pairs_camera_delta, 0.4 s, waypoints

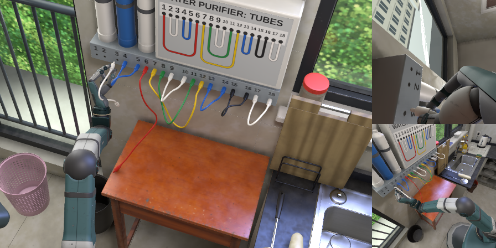R -271 -197 1720, 59 -80 8, -71 -57 -41, 3, tips 19 33 125, 16 57 126, 7 45 62. Base. Camera 1649, 4 -63 -78

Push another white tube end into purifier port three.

position x=+1 y=+0 z=+0 rotation rx=-0.1 ry=-0.1 rz=+0.1 grip=-3 thumb thumb_x=+1 thumb_y=+12 thumb_z=-4 index index_x=+1 index_y=-11 index_z=-4 middle middle_x=+0 middle_y=+0 middle_z=+0 | base forward=+0 left=+0 turn_left=+0.0
